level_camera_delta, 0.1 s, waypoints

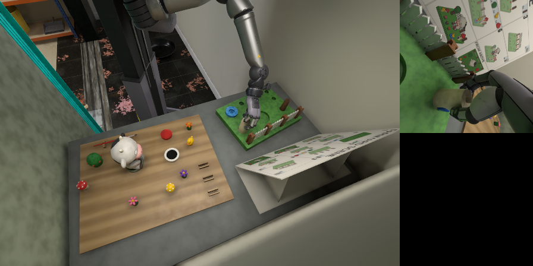R 196 622 448, -31 95 -8, 19 -2 -98, 31, tips 13 16 105, 20 60 105, 6 59 105, -9 36 47. Base. Camera 702, 1 84 54, 100 -1 0

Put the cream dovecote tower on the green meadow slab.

R500501500501500501486t501500500i500499500m500499500r500499501 B499500500
